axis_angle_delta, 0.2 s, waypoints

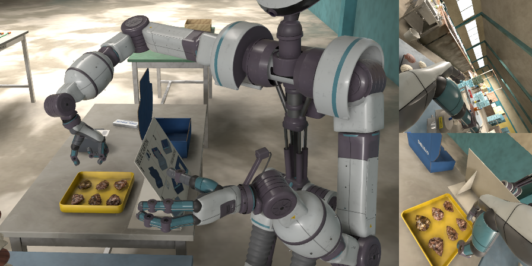R 359 -625 179, 16 -6 -99, -88 44 -17, 41, tips 22 16 149, 22 99 146, 8 55 93. L 633 90 452, 41 -91 11, -91 -40 8, 119, tips 21 13 152, 30 -130 154, 6 -130 154. Base. Camera 1192 737 942, -67 -64 -39, -69 73 -1

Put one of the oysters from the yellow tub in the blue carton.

right position: 0.3 0.0 -3.7; rotation: 0.17 0.75 0.64 6.2; gripper: 4.0; thumb: 0.0 0.1 -0.4; index: 0.0 0.0 0.0; middle: 0.0 -0.1 0.0
left position: 0.0 0.0 0.0; rotation: -0.80 -0.57 -0.19 0.1; thumb: 0.0 0.0 0.0
base: 0.0 0.0 0.0
